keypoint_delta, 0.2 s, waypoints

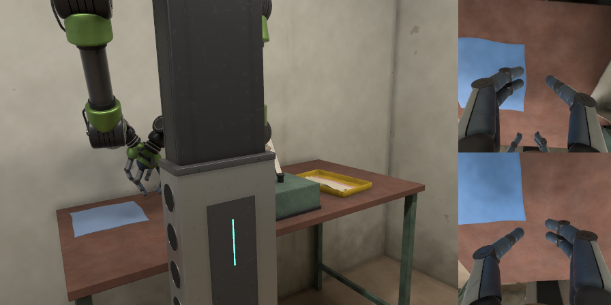R -298 369 1176, 0 100 0, 88 0 48, 34, tips 0 -26 146, 12 25 146, -12 25 146. L -387 368 1348, -1 100 0, 89 1 46, 34, tips 0 26 146, 12 -25 147, -12 -25 147. Base. Camera 474, -1 20 98, 100 4 0

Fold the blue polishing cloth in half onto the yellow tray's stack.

R459550487493499496500501501t500500500i500500500m500500500 L457552489502500501493499498t500500499i500500500m500500500 B500500500
